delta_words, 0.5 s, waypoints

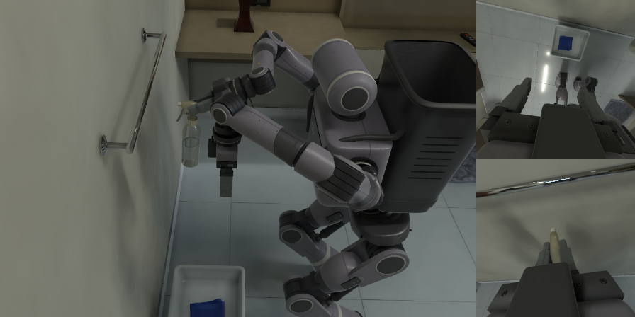R -107 738 1119, -92 40 -5, -6 -2 100, 19. L -7 793 882, 0 100 0, 1 0 100, 94. Camera 1836, 2 64 77, 100 -3 0

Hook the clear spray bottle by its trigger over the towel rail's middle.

R left 10 up 110 away 10 tipleft 1 close 19 L right 0
